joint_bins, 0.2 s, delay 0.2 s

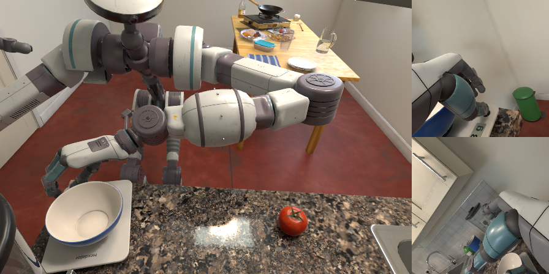R joints 85 46 -4 139 -119 67 -71, 607 -133 1268, 28 96 -8, 96 -27 11, 119, tips 21 -14 152, 30 130 154, 6 130 155. L joints -45 130 80 132 30 -29 78, 641 -68 965, 25 -52 -82, -59 59 -55, 24, tips 21 -35 154, 30 -80 155, 6 -80 155. Torso joints 273. Camera 1022 256 1453, -77 1 -63, -3 100 5

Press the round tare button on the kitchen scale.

128 128 128 128 128 128 128 255 128 128 128 128 128 128 128 128 128 125 128 128 128 125 128 129 53 128 128 128 128 128 128 128 128 128 128
